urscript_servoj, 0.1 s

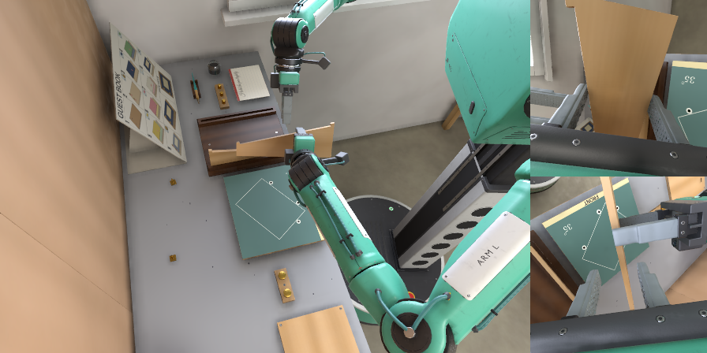R joints 47 41 -62 112 78 -68 -121, 503 -69 278, -1 57 -82, 0 82 57, 45. L joints 50 40 -83 108 88 -32 -131, 464 -16 224, 0 -82 -57, -1 57 -82, 72. Torso joints 854. Base. Camera 588 581 1019, -3 -53 -85, -100 0 4
servoj([0.8167, 0.7172, -1.0794, 1.9567, 1.3540, -1.1890, -2.1202]) # right
rq_move(151) # right
servoj([0.8657, 0.6934, -1.4465, 1.8882, 1.5332, -0.5669, -2.2850]) # left
rq_move(87) # left
set_torso([0.854])
set_base([0.000, 0.000, 0.0000])

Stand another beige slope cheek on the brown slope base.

servoj([0.8143, 0.7116, -1.0829, 1.9546, 1.3469, -1.1862, -2.1179]) # right
servoj([0.8657, 0.6946, -1.4466, 1.8910, 1.5309, -0.5659, -2.2832]) # left
rq_move(111) # left
set_base([0.000, 0.000, -0.0001])
